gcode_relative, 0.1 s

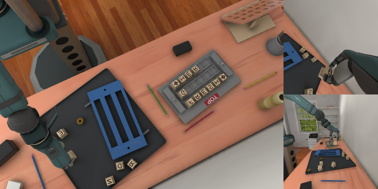R 24 655 982, 6 3 -100, -12 99 3, 13, tips 15 27 125, 15 66 125, 7 43 73. Base. Camera -207 768 1849, -10 -22 -97, -90 44 0

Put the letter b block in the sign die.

G91 G1 X0.4 Y-2.7 Z3.4 A0.2 B-0.1 C0.2 S10.6
